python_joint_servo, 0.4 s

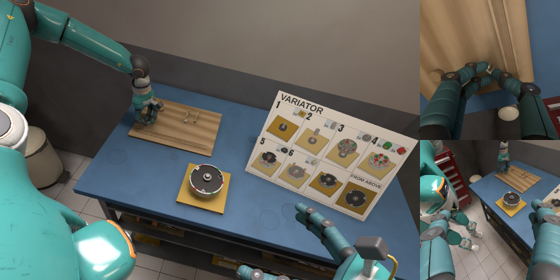R joints 63 52 -16 99 125 -90 50, 403 -97 330, -25 83 -50, 97 25 -5, 126, tips 0 -75 146, 12 74 147, -12 74 147. L joints 76 103 -95 105 -82 55 -135, 357 510 32, 6 -1 -100, -86 -50 -5, 0, tips 0 11 145, 12 -11 148, -12 -2 144. Torso joints 481. Base. Camera 209 -135 687, 38 54 -75, 89 -44 14
right.servo_j([1.103, 0.902, -0.282, 1.722, 2.177, -1.573, 0.874])
right.gripper.move(0.126)
right.move_thumb(0.000, -0.075, 0.146)
right.move_index(0.012, 0.074, 0.147)
right.move_middle(-0.012, 0.074, 0.147)
left.servo_j([1.320, 1.802, -1.664, 1.834, -1.423, 0.953, -2.352])
left.gripper.move(0.000)
left.move_thumb(0.000, 0.011, 0.145)
left.move_index(0.012, -0.011, 0.148)
left.move_middle(-0.012, -0.002, 0.144)
torso.move(0.481)
base.move(0.000, 0.000, 0.000)

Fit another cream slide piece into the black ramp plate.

right.servo_j([1.103, 0.901, -0.282, 1.720, 2.176, -1.573, 0.873])
left.servo_j([1.381, 1.821, -1.598, 1.893, -1.426, 1.069, -2.183])
left.move_thumb(0.000, 0.003, 0.142)
left.move_index(0.012, -0.002, 0.144)
left.move_middle(-0.012, -0.002, 0.143)
